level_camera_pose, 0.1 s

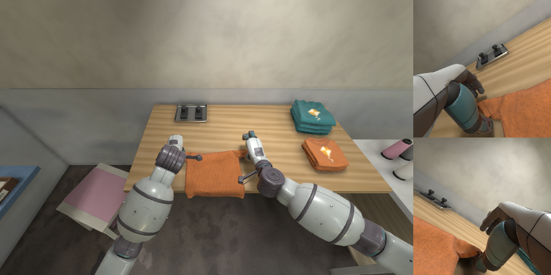R 199 626 503, -3 74 67, -3 -67 74, 64, tips 23 16 153, 30 100 154, 6 100 154. L -135 640 476, -5 97 23, 21 24 -95, 65, tips 22 -15 153, 30 -100 154, 6 -100 155. Base. Head 0 48. Camera 672, 0 74 67, 100 0 0
R550656376497574567497433574064t500500500i500500500m500500500 L466660369495597523521524405065t500500500i500500500m500500500 B500500500 E500500

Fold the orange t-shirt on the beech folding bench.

R553657375497574567497433574082t498481500i500501500 L466658369495597524521524405065
